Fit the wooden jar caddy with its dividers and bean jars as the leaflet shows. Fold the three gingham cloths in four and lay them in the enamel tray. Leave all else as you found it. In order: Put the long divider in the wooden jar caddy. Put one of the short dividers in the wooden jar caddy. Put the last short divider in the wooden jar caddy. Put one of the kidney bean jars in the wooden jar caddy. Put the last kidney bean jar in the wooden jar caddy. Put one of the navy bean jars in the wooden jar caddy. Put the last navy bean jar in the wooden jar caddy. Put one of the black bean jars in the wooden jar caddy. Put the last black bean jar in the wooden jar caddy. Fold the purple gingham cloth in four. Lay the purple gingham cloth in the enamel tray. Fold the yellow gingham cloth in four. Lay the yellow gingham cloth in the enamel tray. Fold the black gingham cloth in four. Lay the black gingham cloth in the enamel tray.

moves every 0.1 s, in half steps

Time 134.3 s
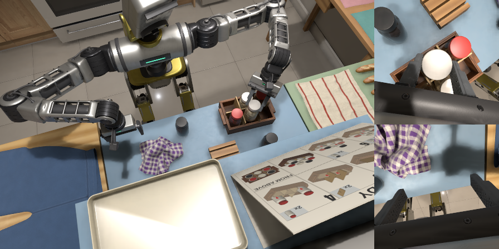C567 R432720330500600500404500473110e360666338 L557721359473586457415501553046e580688453

L500508500
L500508500
L500510500
L500510500
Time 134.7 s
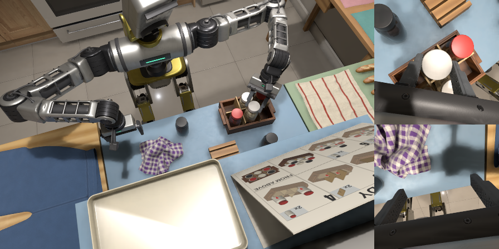C567 R432720330500600500404500473110e360666338 L557724359473586457415501553046e580688453

L500508500
L500508500
L500510500
L500510500
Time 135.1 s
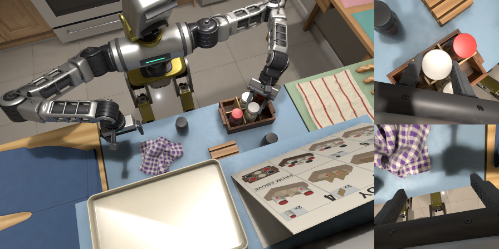C567 R432720330500600500404500473110e360666338 L557726358473586457415501553046e580688454

L500508500
L500508502
L500510502
L500510500
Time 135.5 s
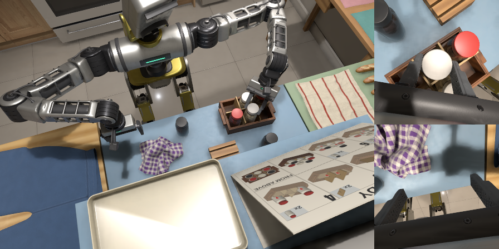C567 R432720330500600500404500473110e360666338 L557729359473586457415501553046e580688454

L500510500
L500510500
L500508500
L500508500
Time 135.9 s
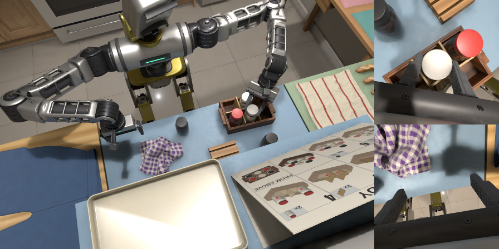C567 R432720330500600500404500473110e360666338 L557731358473586456415501553046e580687454

L500510500
L500510500
L500508500
L500498500
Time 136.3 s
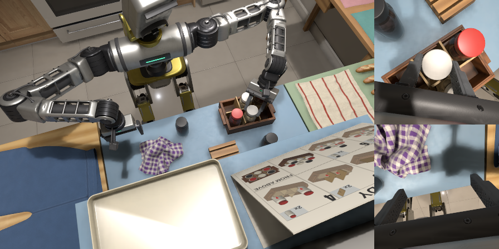C567 R432720330500600500404500473110e360666338 L557732358473586456415500553046e580687454

hold
hold
hold
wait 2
L500500500500500500512
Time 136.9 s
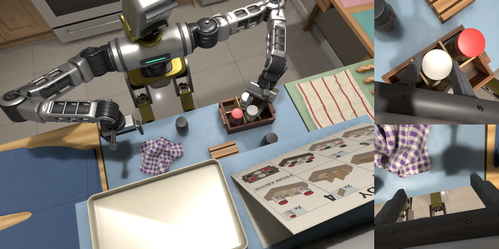C567 R432720330500600500404500473110e360666338 L557732358473586457415501553046e580687454

hold
hold
hold
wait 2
L500488502
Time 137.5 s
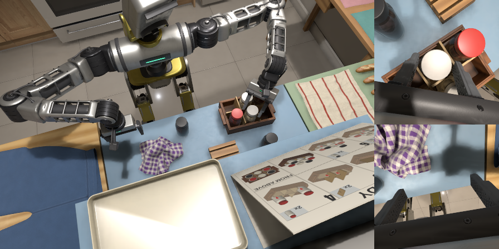C567 R432720330500600500404500473110e360666338 L557732358473586457415500553058e580687454

L500474502
L500458498
L504448491500500500503
L513456478509500496500
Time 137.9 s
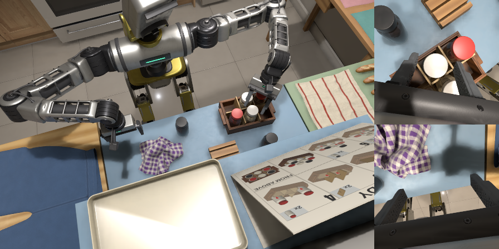C567 R432720330500600500404500473110e360666338 L558722357474587457415501553061e581687452

L520474464519498490500
L526490448524498485500
L531498441526496483505
L534500438528496484500
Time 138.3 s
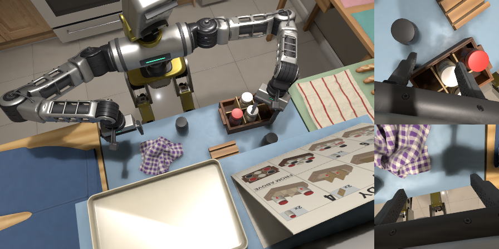C567 R432720330500600500404500473110e360666338 L564720346485595474414500551066e586685432

L536502438528496484500
L534502440528496484500e491476393
L533504444526496483504e483476400
L527518453521498486500
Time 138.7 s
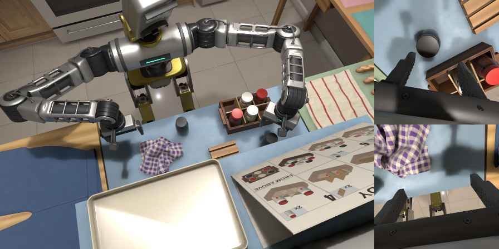C567 R432720330500600500404500473110e360666338 L571721333497600495413500549070e584680408

L520538465514498491500
L512552482507500495500
L503556495
L500546500
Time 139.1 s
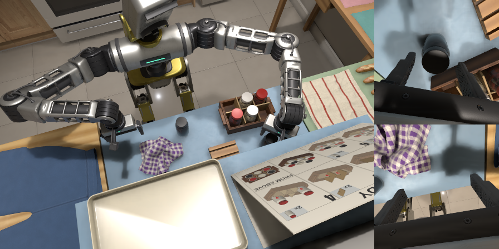C567 R432720330500600500404500473110e360666338 L573732329499600500413499549070e582683400

L500532502
L500516500
hold
L500500500
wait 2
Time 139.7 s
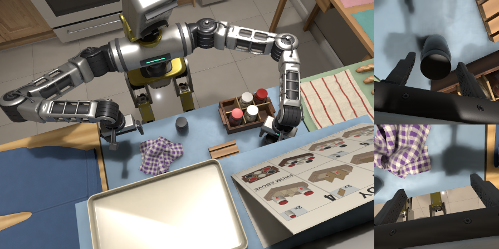C567 R432720330500600500404500473110e360666338 L573735329499600500413500549070e582684401

L500500500500500500488
hold
hold
hold
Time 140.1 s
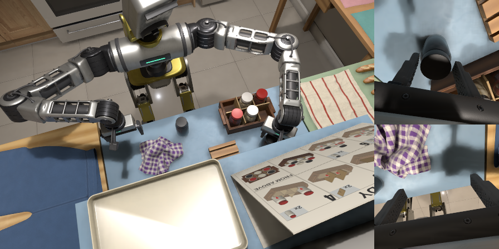C567 R432720330500600500404500473110e360666338 L573735329499600500413500549058e582684401

L500500500500500500490
hold
hold
hold
L500500500500500500460
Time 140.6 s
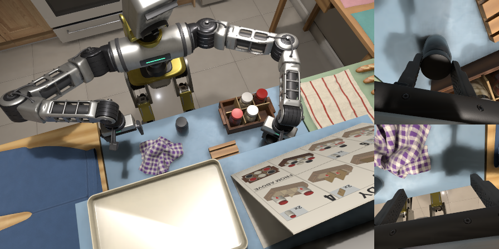C567 R432720330500600500404500473110e360666338 L573735329500600500413500549046e582684401

L500500500500500500460
L500500500500500500490
L500500500500500500490
L500500500500500500490
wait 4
L500488502
L499476504
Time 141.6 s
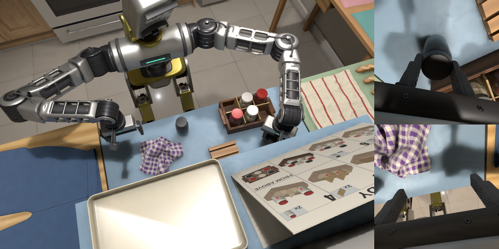C567 R432720330500600500404500473110e360666338 L573733330499600500413500549046e582684401

L499456506
L498442510
L499436522
L503438533500502498500
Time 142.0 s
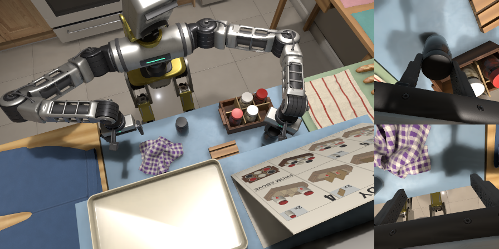C567 R432720330500600500404500473110e360666338 L573721333500600500413500549046e583681403

L505440540
L505442544500504500500
L503444550e506484536
L500450553500504500500e506486538
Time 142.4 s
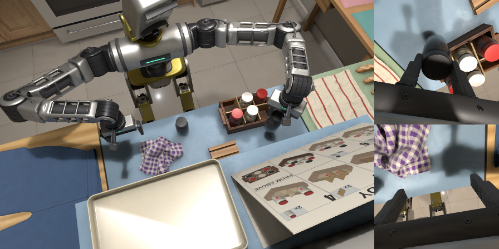C567 R432720330500600500404500473110e360666338 L574709344500600500414500551046e584678410

L499464559e507496544
L496478567e507506553
L495490571500502500500e505510561
L494500566
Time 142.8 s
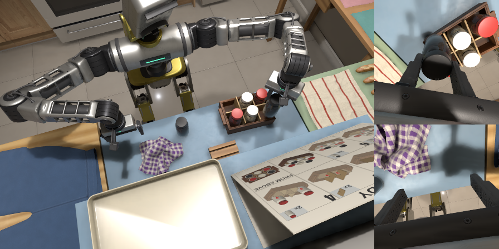C567 R432720330500600500404500473110e360666338 L573705358501600499415501553046e586679422

L496522546
L499540524
L500540510
L500528502
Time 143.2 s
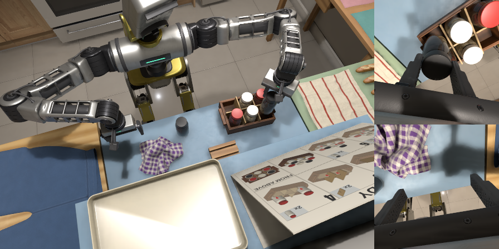C567 R432720330500600500404500473110e360666338 L573713364500600500415500553046e586682430

L500514500
L500502500
hold
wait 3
L500502498500502502500
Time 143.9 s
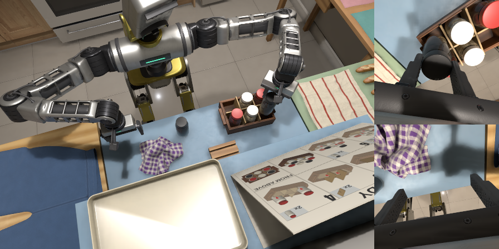C567 R432720330500600500404500473110e360666338 L573714363500600500415500553046e586682431

L503506497
L502510498502500502500
L500510500
L500508500
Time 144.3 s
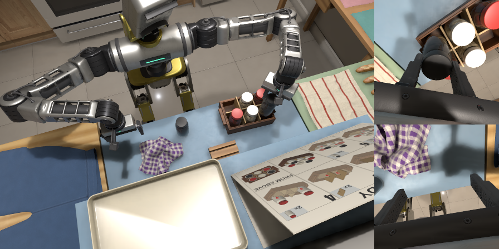C567 R432720330500600500404500473110e360666338 L573716363499600500415499553046e586683431

L500508500
L500510500
L500510500
L500508500
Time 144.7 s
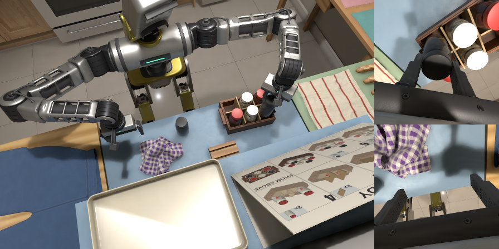C567 R432720330500600500404500473110e360666338 L573719363499600500415499553046e586683431

L500508500
L498508500
L498508500
L500508500
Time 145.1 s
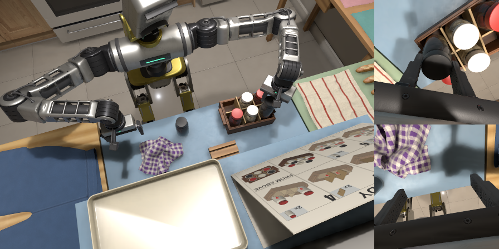C567 R432720330500600500404500473110e360666338 L573721363499600500415499553046e586684432

L500508502
L500510502
L500510500
L500508500
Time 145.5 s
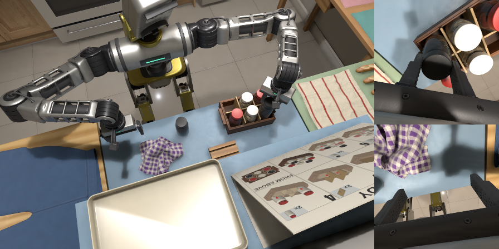C567 R432720330500600500404500473110e360666338 L573723363499600500415499553046e586684432

L500508500
L500508500
L500508500
L500510500
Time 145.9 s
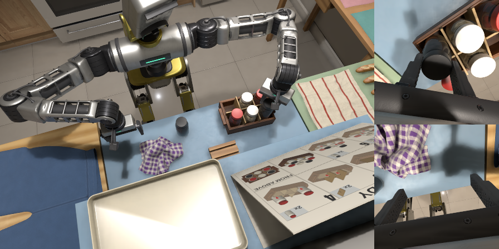C567 R432720330500600500404500473110e360666338 L573726363499600500415499553046e586684433

L500510500
L500508500
L498508500
L498508500
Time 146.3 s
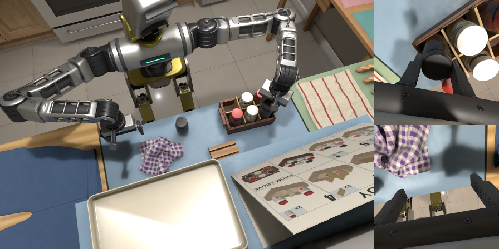C567 R432720330500600500404500473110e360666338 L573728363499600500415499553046e586685433

L500508500
L500508500
L500510500
L500510500
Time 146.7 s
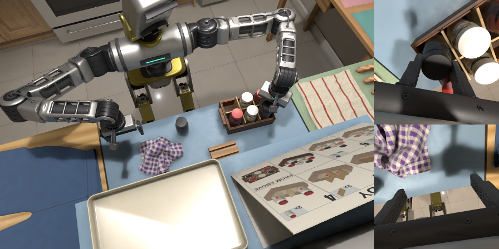C567 R432720330500600500404500473110e360666338 L573730363499600500415499553046e586685433

L500508500
L500508500
L500508502
L498508502
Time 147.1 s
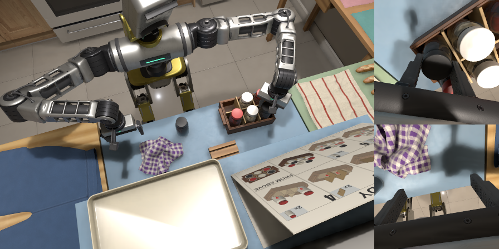C567 R432720330500600500404500473110e360666338 L573733363499600500415499553046e585686434

L498508500
L500498500
hold
hold
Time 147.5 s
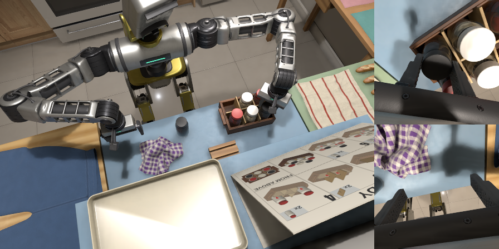C567 R432720330500600500404500473110e360666338 L573733363499600500415499553046e586686434

hold
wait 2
L500500500500500500514
hold
hold
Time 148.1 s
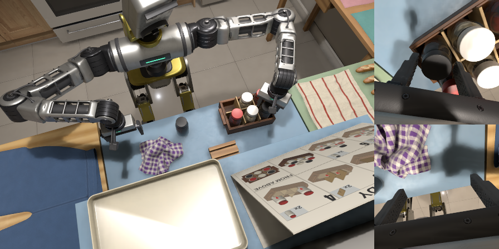C567 R432720330500600500404500473110e360666338 L573733363499600500415499553060e585686434

hold
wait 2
L500486500
L498470500
L498452500
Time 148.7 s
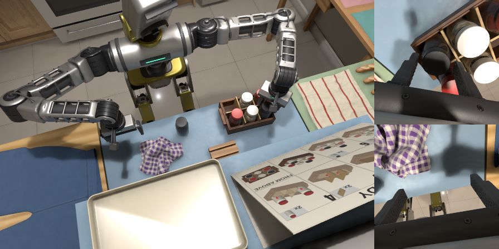C567 R432720330500600500404500473110e360666338 L573728363499600500415499553060e586685433

L494440499
L468448495
L443464491500500500503
L427482488
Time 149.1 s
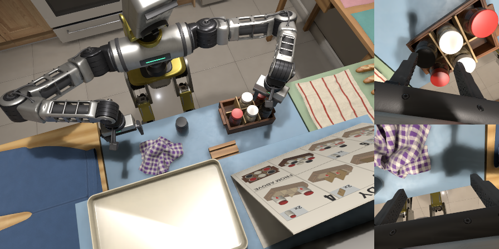C567 R432720330500600500404500473110e360666338 L564718362499600500415499553063e586683429

L419494486500498500500
L417500488
L417502488500498500500e495482448
L415502485
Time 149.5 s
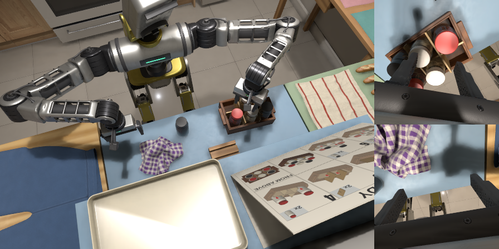C567 R432720330500600500404500473110e360666338 L546718359500600500415500552063e586681418

L415500485500498500503
L417502488
L419502488
L417502486
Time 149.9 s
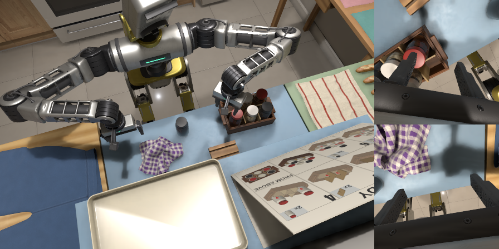C567 R432720330500600500404500473110e360666338 L527718356500600500414500551066e582677403

L417500486500498500500
L417500486
L417500486500498502503e455478427
L417500486e450478430
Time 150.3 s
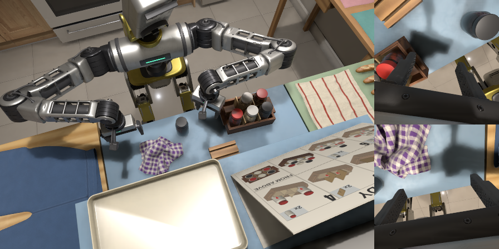C567 R432720330500600500404500473110e360666338 L508718353500600500413500550069e574673386

L417502488500498500500e446482431
L417502488e441484434
L419504486
L429520488500498502500
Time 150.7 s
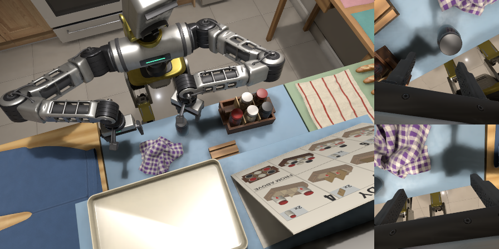C567 R432720330500600500404500473110e360666338 L490720350501600500413500549069e561670371

L441540489
L466554495
L490562498
L500552500
